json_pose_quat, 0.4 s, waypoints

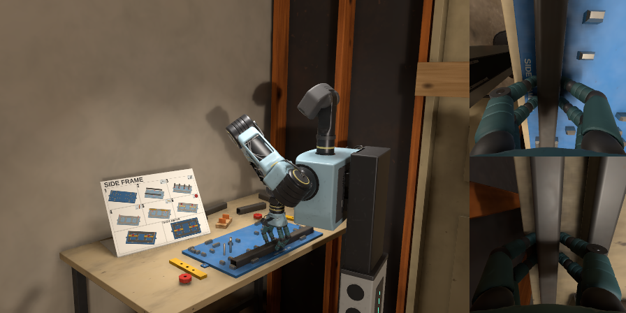R 326 -615 869, 0 0 -100, 20 98 0, 26, tips 19 -21 131, 19 21 131, -19 21 131, -19 -21 130. L 241 -20 881, 0 0 -100, 98 -20 0, 25, tips 18 22 130, 19 -19 131, -19 -20 131, -19 21 131. Base. Camera -427 1378 1531, 51 -84 -19, -85 -52 1
{"right": {"position": [0.326, -0.615, 0.869], "rotation": [0.002, -0.102, -0.995, 0.000], "gripper": 0.026, "thumb": [0.019, -0.021, 0.131], "index": [0.019, 0.021, 0.131], "middle": [-0.019, 0.021, 0.131], "ring": [-0.019, -0.021, 0.130]}, "left": {"position": [0.241, -0.020, 0.881], "rotation": [0.001, -0.774, -0.633, -0.002], "gripper": 0.025, "thumb": [0.018, 0.022, 0.130], "index": [0.019, -0.019, 0.131], "middle": [-0.019, -0.020, 0.131], "ring": [-0.019, 0.021, 0.131]}, "base": [0.000, 0.000, 0.000]}

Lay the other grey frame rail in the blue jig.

{"right": {"position": [0.328, -0.607, 0.899], "rotation": [-0.001, -0.093, -0.996, -0.002], "gripper": 0.010, "thumb": [0.019, 0.005, 0.119], "index": [0.019, -0.016, 0.110], "middle": [-0.019, -0.017, 0.109], "ring": [-0.019, 0.015, 0.112]}, "left": {"position": [0.241, -0.020, 0.882], "rotation": [0.001, -0.773, -0.634, -0.004], "gripper": 0.029, "thumb": [0.018, 0.025, 0.130], "index": [0.019, -0.023, 0.131], "middle": [-0.019, -0.023, 0.131], "ring": [-0.019, 0.025, 0.131]}}
